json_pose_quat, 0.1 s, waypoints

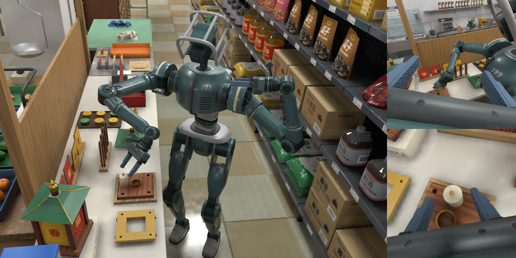R 497 -159 112, 62 -31 -72, -45 -89 0, 66. L 236 233 548, 24 -97 -7, -93 -20 -32, 110. Base. Camera 1482 619 1154, -76 -35 -55, -43 90 4
{"right": {"position": [0.497, -0.159, 0.112], "rotation": [0.085, 0.903, -0.215, 0.362], "gripper": 0.066}, "left": {"position": [0.236, 0.233, 0.548], "rotation": [0.328, 0.495, -0.539, 0.598], "gripper": 0.110}, "base": [0.000, 0.000, 0.000]}

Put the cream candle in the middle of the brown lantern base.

{"right": {"position": [0.497, -0.160, 0.111], "rotation": [0.084, 0.905, -0.217, 0.355]}, "left": {"position": [0.236, 0.233, 0.547]}}
